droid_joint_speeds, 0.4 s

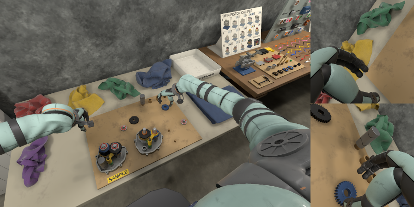R joints 32 49 -34 62 96 -51 -23, 535 -372 57, -1 1 -100, 85 53 -1, 47, tips 13 10 104, 20 69 105, 5 69 105. L joints 74 36 -86 92 58 -66 92, 520 35 160, 0 0 -100, -96 27 0, 38, tips 12 -14 104, 20 -64 105, 5 -64 105. Torso joints 359. Base. Camera 79 -41 688, 57 -33 -75, -49 -87 1

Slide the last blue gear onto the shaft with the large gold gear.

[0.01, -0.04, 0.01, -0.08, 0.01, 0.02, -0.06, 0.41, 0.000, 0.000, 0.000, 0.000, 0.000, 0.000, 0.000, 0.000, 0.000, 0.00, 0.00, 0.00, 0.00, 0.00, 0.00, 0.00, 0.53, 0.000, 0.000, 0.000, 0.000, 0.000, 0.000, 0.000, 0.000, 0.000, 0.000, 0.000, 0.000, 0.000]
